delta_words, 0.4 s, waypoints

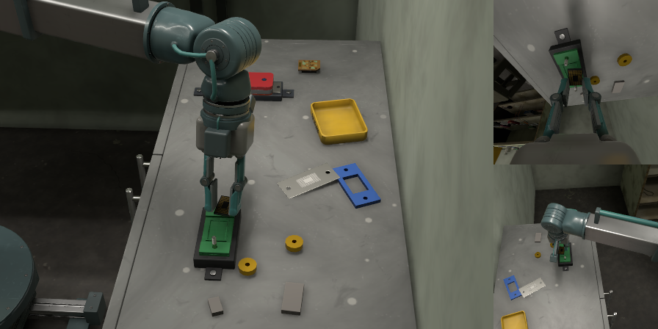R -54 689 738, -7 97 -24, 96 0 -26, 23. Base. Camera 1566, -2 64 77, 100 3 0

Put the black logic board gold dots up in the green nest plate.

R left 10 down 19 near 14 ccw 10 close 5 B500500500
